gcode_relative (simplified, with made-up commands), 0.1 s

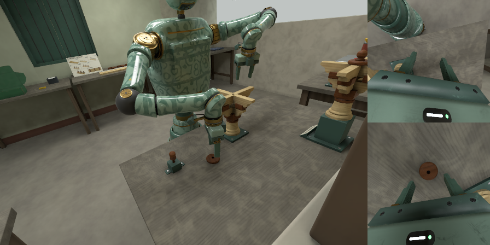R 443 -239 65, 0 0 -100, -81 59 0, 74. L 329 175 240, -18 12 -98, 57 82 0, 60. Base. Camera 788 -667 510, -67 55 -50, 68 72 -11

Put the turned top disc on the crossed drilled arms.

T1 G91 G1 X0.3 Y-0.8 Z-7.0 A0.0 B0.3 C0.2 S73.6
